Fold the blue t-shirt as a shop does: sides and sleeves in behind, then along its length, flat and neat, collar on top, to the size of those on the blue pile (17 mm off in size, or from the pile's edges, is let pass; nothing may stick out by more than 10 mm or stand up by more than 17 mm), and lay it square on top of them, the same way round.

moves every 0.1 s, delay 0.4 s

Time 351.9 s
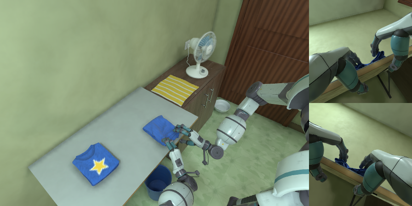C543 R537744431417533546471406516070t521513654i530603655m506605654e658683463 L516745411454533582517594471078t521492654i530393655m506395655e498682283

R499502501 L499501500
R499502501 L499501500
R499503501e496500500 L499502501
R499503501e496500500 L499502501
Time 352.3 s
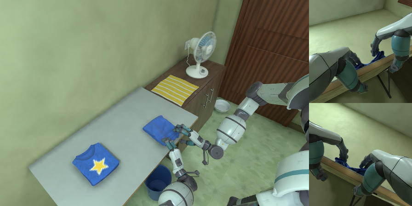C543 R537745431417533546471406516076t521510654i530606655m506606654e658683463 L516746411454533582517594471076t521490654i530394655m506394655e498682283

R499503501e497501499 L499502501
R500503500 L499502500
R500503500 L500502500
R500504500 L500503500
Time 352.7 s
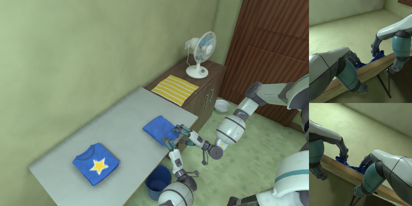C543 R537746432417533546471406516076t521510654i530606655m506606654e657684462 L515746412454533582517594471076t521490653i530394655m506394655e498682283

R500505501 L500504500
R500505501 L499504499
R500504500 L499503499
R500504500 L500503500
